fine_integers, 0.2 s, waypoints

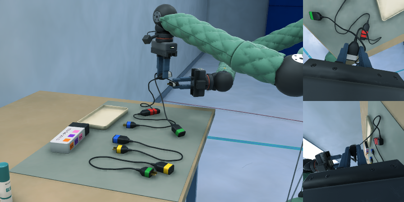R 731 417 111, 83 55 0, 0 0 -100, 17. L 750 536 173, 1 2 -100, 75 -66 0, 29. Camera 370 1745 458, 31 -90 -29, -94 -34 2
73076,41725,11129,-14295,7691,-7661,1694,75034,53552,17296,-28514,-12907,-284,2892

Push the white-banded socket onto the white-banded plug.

73504,42429,10733,-14302,7679,-7660,0,75167,53713,17775,-29018,-13132,1898,0
